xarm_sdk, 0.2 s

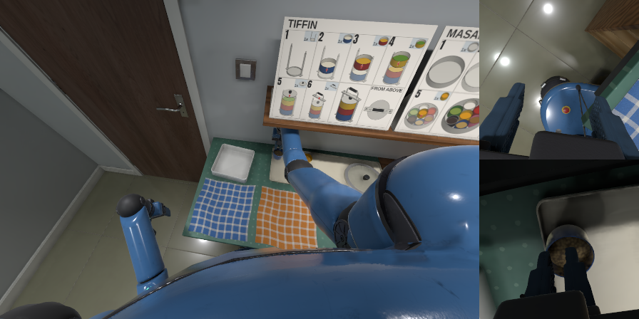R 618 -400 82, 0 0 -100, -43 -90 0, 15. L 398 255 104, 15 0 -99, 0 -100 0, 70. Base. Camera 99 -20 852, 53 -16 -83, -28 -96 0
right.set_servo_cartesian([618.2, -400.2, 82.3, -179.9, 0.1, -25.3])
right.set_gripper_position(133)
left.set_servo_cartesian([398.1, 255.1, 104.5, 179.9, -8.5, -0.1])
left.set_gripper_position(633)
base.move(0.0, 0.0, 0.0)

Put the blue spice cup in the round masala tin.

right.set_servo_cartesian([618.2, -400.3, 82.2, -179.9, 0.0, -25.3])
left.set_servo_cartesian([397.9, 255.1, 104.6, 179.9, -8.5, -0.1])
base.move(-0.1, -0.1, 0.0)
